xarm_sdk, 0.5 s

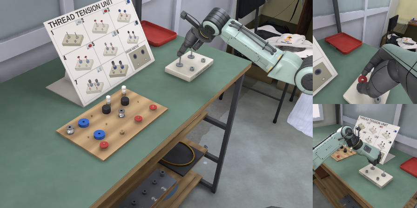R 669 1 95, 46 17 -87, 35 -94 1, 10, tips 19 34 149, 21 75 150, 8 53 86, -13 49 77. Camera 4 1029 721, 48 -64 -59, -77 -63 6
arm.set_servo_cartesian([668.6, 0.6, 94.9, 179.7, -29.4, 20.4])
arm.set_gripper_position(75)
arm.move_thumb(19.5, 34.4, 148.9)
arm.move_index(21.2, 74.6, 150.3)
arm.move_middle(8.1, 52.8, 85.9)
arm.move_ring(-13.4, 48.6, 76.8)

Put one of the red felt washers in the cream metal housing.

arm.set_servo_cartesian([667.9, 0.0, 81.9, 179.7, -29.4, 20.4])
arm.set_gripper_position(50)
arm.move_thumb(19.6, 36.9, 147.8)
arm.move_index(21.3, 72.6, 149.9)
arm.move_middle(8.0, 52.7, 86.6)
arm.move_ring(-13.4, 48.6, 77.6)
